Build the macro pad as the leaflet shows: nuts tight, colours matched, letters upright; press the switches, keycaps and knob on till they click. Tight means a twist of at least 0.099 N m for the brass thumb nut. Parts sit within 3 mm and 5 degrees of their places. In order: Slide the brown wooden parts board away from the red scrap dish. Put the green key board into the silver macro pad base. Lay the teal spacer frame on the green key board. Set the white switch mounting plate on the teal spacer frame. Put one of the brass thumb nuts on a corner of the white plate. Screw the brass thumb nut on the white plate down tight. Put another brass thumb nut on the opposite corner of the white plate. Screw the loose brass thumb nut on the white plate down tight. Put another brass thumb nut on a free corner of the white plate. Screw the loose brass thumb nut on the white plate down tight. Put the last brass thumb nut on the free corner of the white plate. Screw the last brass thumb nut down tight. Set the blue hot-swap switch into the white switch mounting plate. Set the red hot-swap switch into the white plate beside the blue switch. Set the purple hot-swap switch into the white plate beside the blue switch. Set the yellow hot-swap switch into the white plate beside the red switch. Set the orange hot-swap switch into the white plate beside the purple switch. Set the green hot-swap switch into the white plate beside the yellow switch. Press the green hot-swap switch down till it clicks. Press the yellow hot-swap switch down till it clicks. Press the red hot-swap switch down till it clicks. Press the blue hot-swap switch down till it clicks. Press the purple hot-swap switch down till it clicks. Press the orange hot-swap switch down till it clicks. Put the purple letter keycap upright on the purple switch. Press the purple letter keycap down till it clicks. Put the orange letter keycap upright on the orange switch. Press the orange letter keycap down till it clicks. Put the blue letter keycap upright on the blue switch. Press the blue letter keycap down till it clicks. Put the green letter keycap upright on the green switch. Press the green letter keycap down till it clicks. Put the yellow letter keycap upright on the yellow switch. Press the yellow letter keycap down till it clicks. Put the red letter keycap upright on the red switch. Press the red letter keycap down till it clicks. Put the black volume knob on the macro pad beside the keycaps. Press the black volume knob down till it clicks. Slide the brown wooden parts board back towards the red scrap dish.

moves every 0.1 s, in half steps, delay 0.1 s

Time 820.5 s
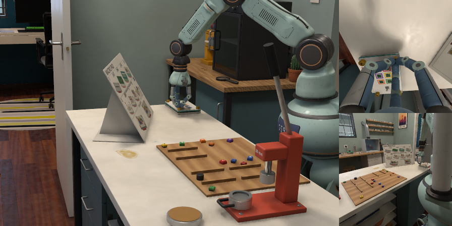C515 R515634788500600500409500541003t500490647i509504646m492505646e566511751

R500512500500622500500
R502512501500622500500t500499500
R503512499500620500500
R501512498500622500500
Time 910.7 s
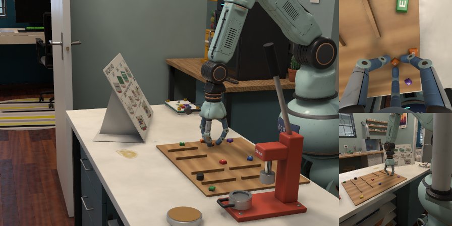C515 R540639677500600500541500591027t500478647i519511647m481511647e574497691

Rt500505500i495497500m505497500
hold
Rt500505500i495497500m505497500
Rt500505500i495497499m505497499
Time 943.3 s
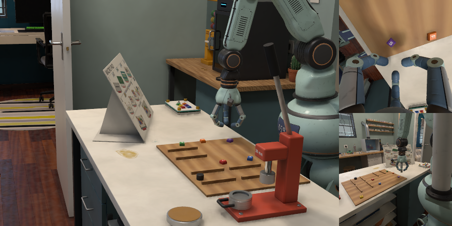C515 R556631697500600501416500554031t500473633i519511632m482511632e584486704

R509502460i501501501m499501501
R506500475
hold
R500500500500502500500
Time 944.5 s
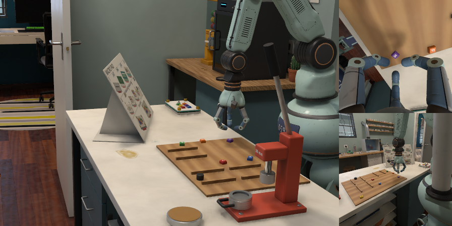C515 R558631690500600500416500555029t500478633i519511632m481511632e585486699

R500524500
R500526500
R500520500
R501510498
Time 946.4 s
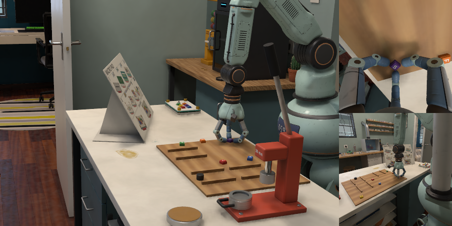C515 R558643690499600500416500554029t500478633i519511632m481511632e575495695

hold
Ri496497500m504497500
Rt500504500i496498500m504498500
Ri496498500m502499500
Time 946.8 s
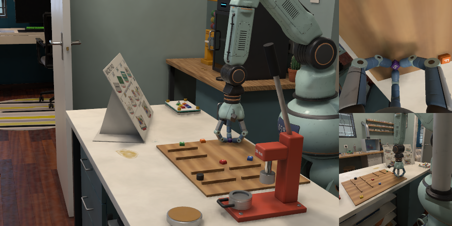C515 R558643690499600500416500554019t500483633i515509633m485509633e575495695

Rt500500499i498499499m502499499
R500502500t500501498i496498497m504498497
Rt500500498i497499497
Ri498499498m503499498
hold
Rm502499499
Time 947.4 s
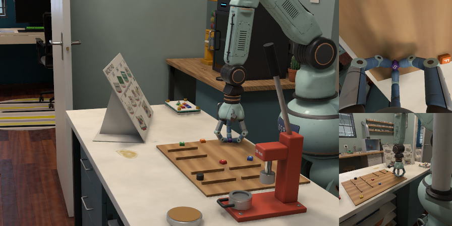C515 R558643690499600500416500554018t500482632i515508632m485508632e575495695

Rt500501500
hold
R500498500
R500494500
R500486500
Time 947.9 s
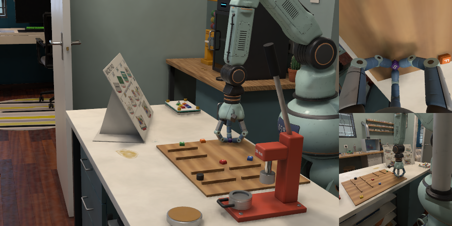C515 R558643690499600500416500554018t500482632i515508632m485508632e575495695

R499470502i497499499
R498454511
R488452540501504498500
R478458571501508498500m503499498
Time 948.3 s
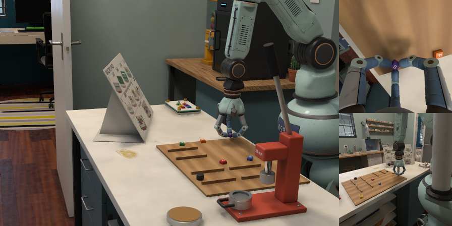C515 R558637691499600500416500554018t500482632i515508632m485508632e580490698

R469474599500510500500t500502499i497499498
R467492610500510500500
R465498620500512500500
R465500620501512498500
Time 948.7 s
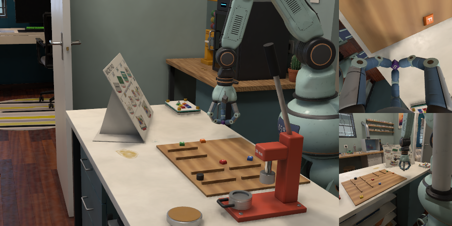C515 R552631710500600499419500559018t500483632i515508632m485508632e582486710

R465500620503514499500
R465500620502516501500
R465498620502516501500
R465498620503516499500
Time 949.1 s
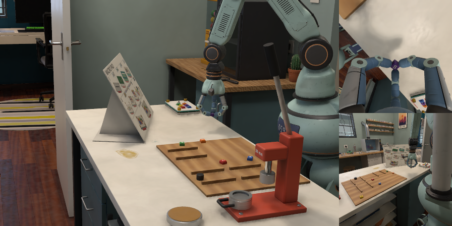C515 R545630736500600499426501567018t500483632i515508632m485508632e579488724

R464500619503516499500
R464500619503516499500
R464500619502514501500
R466500619502514501500
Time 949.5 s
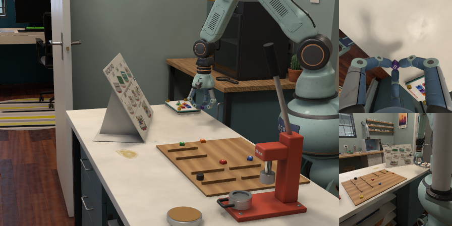C515 R537630762500600499435501576018t500483632i515508632m485508632e576493737

R466498619503514499500
R465498618503512499500
R468500605502510501500
R472502596502508501500
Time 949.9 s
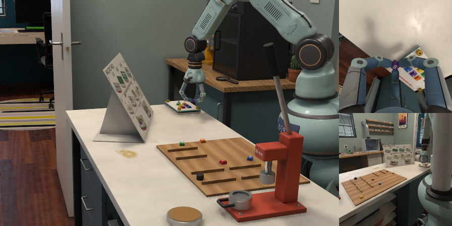C515 R530629787500600499442501582018t500483632i515508632m485508632e574502751

R477510580502506501500
R483518560502506501500
R489524536
R495526516
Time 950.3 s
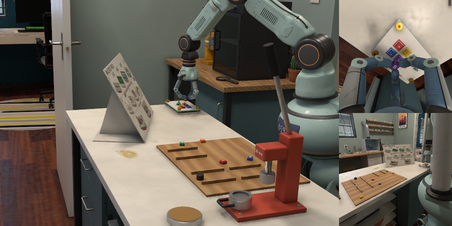C515 R525631805500600499447501585018t500483632i515508632m485508632e572511761

R498516503
hold
hold
hold
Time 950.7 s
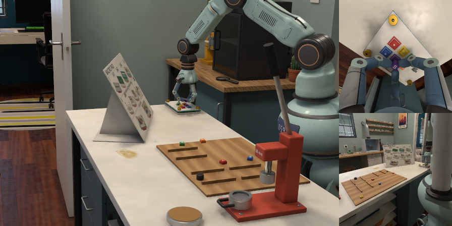C515 R524635807500600500447500585018t500483632i515508632m485508632e571514762

hold
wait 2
R502506501500506500500
R502510501500512500500
R500510500
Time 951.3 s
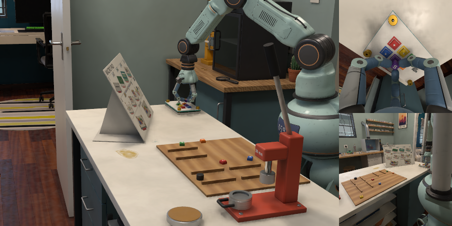C515 R524635807500600500449500586018t500483632i515508632m485508632e571514762

R500510500
R500508500
R500506500
R500504500
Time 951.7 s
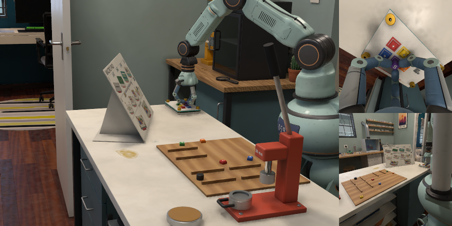C515 R524637807500600500452500588018t500483632i515508632m485508632e570515763

Rt500501499i498498498m502499499
Rt500501500i499499500m501500500
Rt500499500i501501500m499501500
R500502500t500497500i502502500m498501500
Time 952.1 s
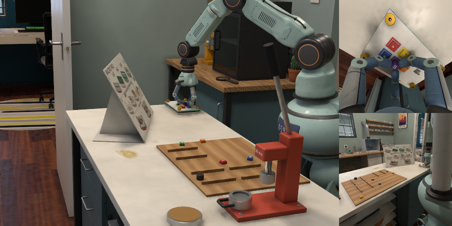C515 R524638807500600500452500588018t500482632i515508632m485508632e570516763

hold
hold
Ri501501500
Rm499501500
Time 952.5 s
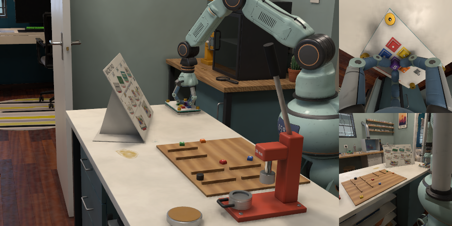C515 R524638807500600500452500588023t500480632i517510632m483509632e570516763

R500498500
R500492500
R500484500
R501482498
R499486497
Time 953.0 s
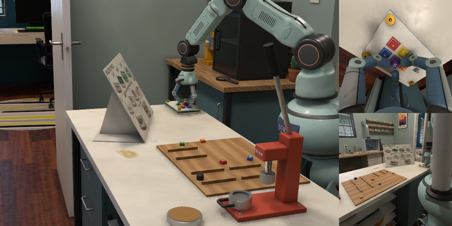C515 R524636807500600500452500588024t500480632i517510632m482510632e570515763

hold
hold
R500500500
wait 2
Rt500505500i496498500m504498500
hold
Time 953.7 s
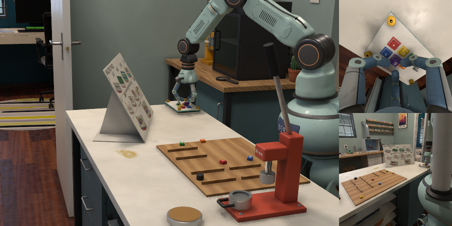C515 R524635807500600500452500588024t500480632i517510632m482510632e571514762

hold
Rt500504500i496498500m504498500
Ri496498500m504498500
Rt500503500i496498500m504498500
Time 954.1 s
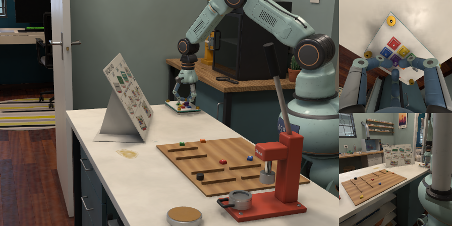C515 R524635807500600500452500588015t500485632i513508632m486508632e571514762

Rt500504500i497498500m504498500
Rt500503498i495497497m505497497
Rt500502500i499499500m502499500
Rt500504498i494496496m506496496
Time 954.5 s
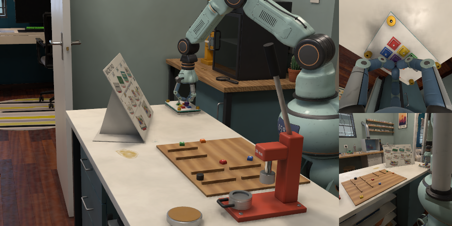C515 R524635807500600500452500588005t500489632i509505632m491505632e571514762

Rt500498501i501501501m499501501
R500508500t500502499i496498498m504498498
R500516500t500499502i501501502m498501502
R500518500t500500501
R500518500i502501502m498502502
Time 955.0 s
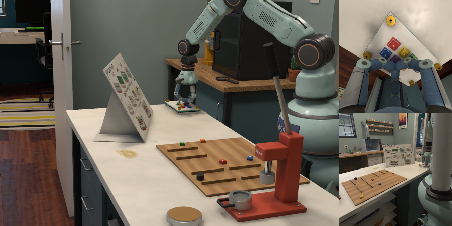C515 R524636807500600500452500588001t500491631i507504631m493503631e570514762

Rt500499502
Ri502502502
R500516500t500498502i502501502
Rt500500501i499499500m502500500
R500512500t500502499i496498498m504498498
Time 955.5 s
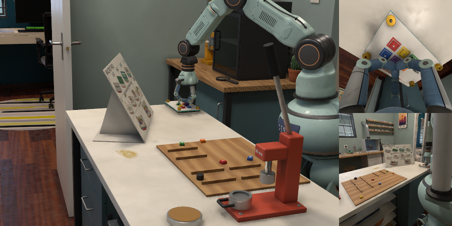C515 R524636807499600500452499588001t500491631i507504631m493504631e570515762

R500494500t500504499i494497497m506497497
R499476497
R501470479500506500500t500499499i499500498m502500498
R504478457500510500500t500491501i507504501m493505501
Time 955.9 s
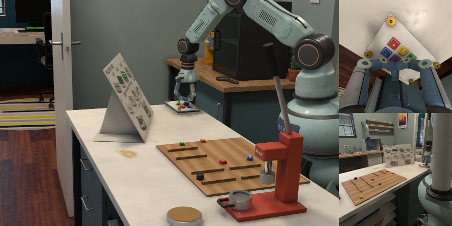C515 R524633806500600500452500588000t500492631i506503631m494503631e571513762

R506488432500516500500t500487502i513507502m488508502
R507494412500524500500t500488502i512507502m488508503
R508496396500532500500
R509496387498538499500
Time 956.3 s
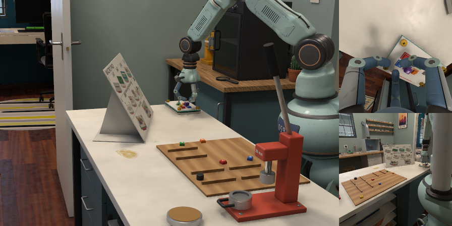C515 R525631790499600500466499594025t500479633i517510632m483510632e572506754

R511498383498542499500
R510498381500546500500
R509498382500548500500
R508498384498550499500
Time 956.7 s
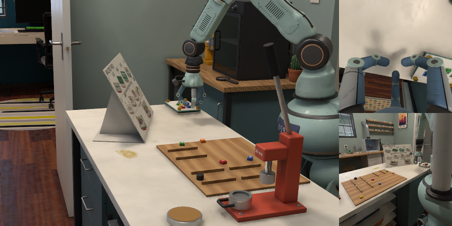C515 R527630764499600501498499600029t500477633i520511632m481511633e572498740

R510498385498552499500
R509498382498554499500
R508498384500552500500
R510498385500552500500
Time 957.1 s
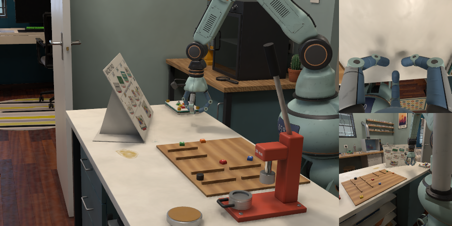C515 R529630739500600501536499593029t500477633i520511632m481511633e573494726

R509498382499552502500
R509498382497550501500
R508498384498546499500
R510498385498542499500
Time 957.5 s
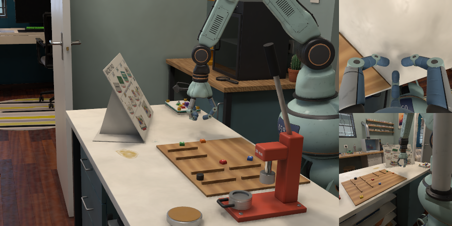C515 R531630713500600501568500573029t500477633i520511632m481511633e575492713

R509502394500536500500
R506506409500528500500
R505516429497520501500
R504526450497516501500
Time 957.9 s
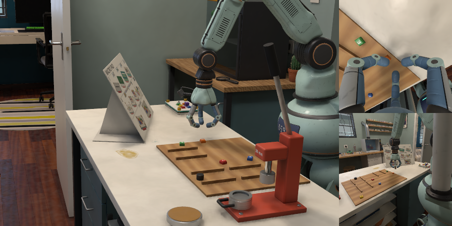C515 R533630691500600501584499555029t500477633i520511632m481511633e576492702

R501530472498510499500
R499528490498504499500
R501518498
R500506500
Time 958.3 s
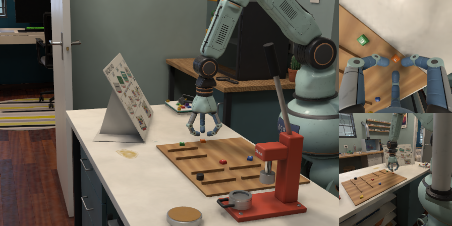C515 R533636686501600500587499549029t500477633i520511632m481511633e573496697

hold
hold
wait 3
R500500500500480500500
R499500502500458500500
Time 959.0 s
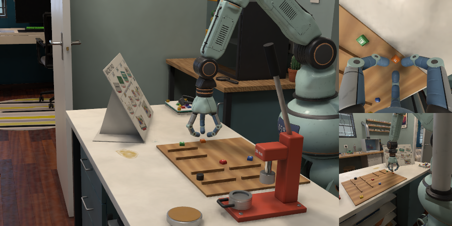C515 R533637686500600500586500551029t500477633i520511632m481511633e572497697

R499500502500446500500
R500500500500444500500
R498500499500452500500
R498500499500468500500
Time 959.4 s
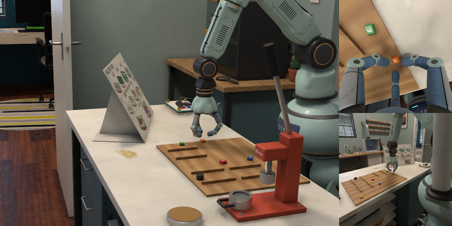C515 R533637686500600500560500580029t500477633i520511632m481511633e572497697

R500500500500484500500
hold
hold
hold
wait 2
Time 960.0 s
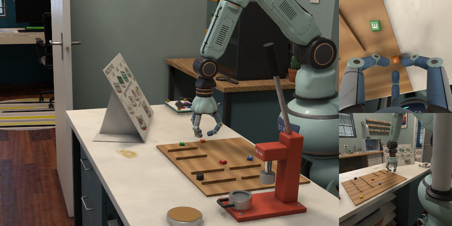C515 R533637686500600500551500586029t500477633i520511632m481511633e572497697

hold
R500512500
R498524499
R498526499
R498522499
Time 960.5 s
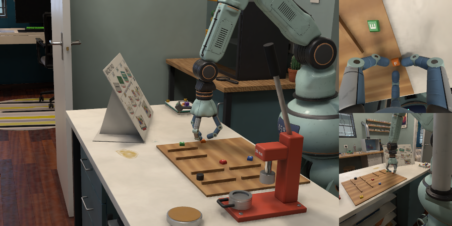C515 R533640686500600500551500586029t500477633i520511632m481511633e571499697

R500516500
R502510501
R500504500
R500502500
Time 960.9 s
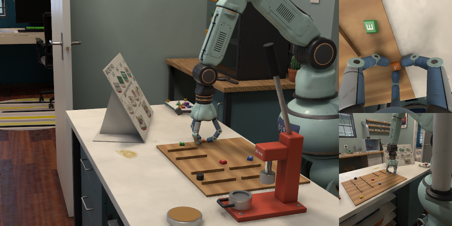C515 R533643686500600500551500586029t500477633i520511632m481511633e568501696

hold
Rt500506500i496498500m505497500
hold
Rt500505500i496498500
Rt500504500i496498500m505497499
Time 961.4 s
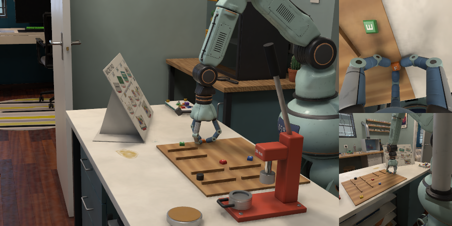C515 R533643686500600500551500586022t500481633i517510633m484510633e568501696

Rt500499500i499500500m501499499
Rt500501498i497498498m503498497
Ri497498497m504498497
Rt500503498i496497497m504498498
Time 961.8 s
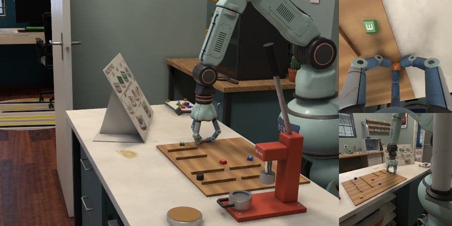C515 R533643686500600500551500586019t500482633i516509633m486508633e568501696

hold
hold
R500494500
R500486500
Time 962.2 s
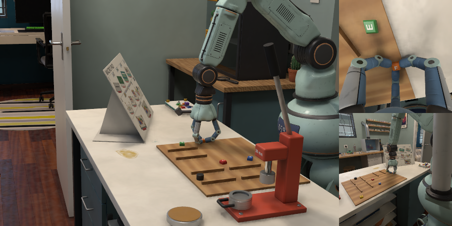C515 R533643686500600500551500586018t500483632i515509632m486508632e568501696

R500468504
R499452513
R497450546
R494460579
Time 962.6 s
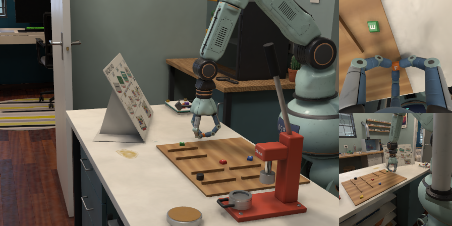C515 R533637687500600500551500586018t500483632i515509632m486508632e572497698

R491478606500498500500
R489490621
R490496627500498500500
R488498626
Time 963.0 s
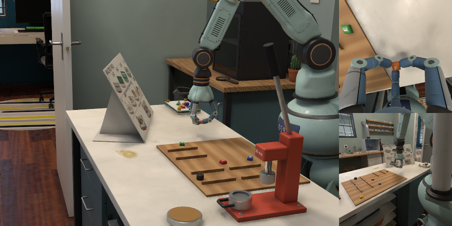C515 R531631709500600500550500587018t500483632i515509632m486508632e574492710

R487500627501498498500
R489500628
R490498627502496501500
R488498626
